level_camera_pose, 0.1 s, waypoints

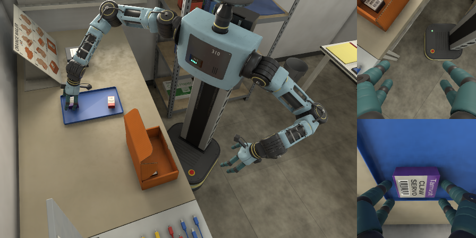R -447 1013 858, -32 94 -11, 35 0 -94, 80, tips 19 -48 131, 19 48 131, -19 48 131, -19 -48 131. L 335 866 494, -35 91 24, 55 0 83, 87, tips 19 51 132, 19 -52 131, -19 -52 131, -19 52 131. Base. Camera 1794, 10 78 62, 99 -13 0
R388753465468594489535500406080t500500500i500500500m500500500r500500500 L584716373465591524555500583087t500500500i500500500m500500500r500500500 B500500500

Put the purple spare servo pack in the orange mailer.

R388753465468594489534500406047t500515500i500487500m500486500r500514500 B500499501
